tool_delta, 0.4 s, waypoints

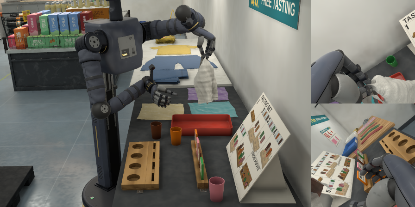R 54 600 1714, 87 17 -47, -47 0 -88, 55, tips 15 12 124, 21 81 125, 4 82 126, -12 82 122, -28 84 109. L 221 393 1681, 1 100 0, -100 1 0, 0, tips 17 -35 124, 21 -48 125, 4 -48 125, -13 -47 122, -28 -49 109. Base. Camera 785, -1 35 94, 100 4 0

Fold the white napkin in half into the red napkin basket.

R510500527495506500484t500507500i500491500m500491500r500491500l500492500 L500500500t500485495i498510495m500505498r500500500 B500500500
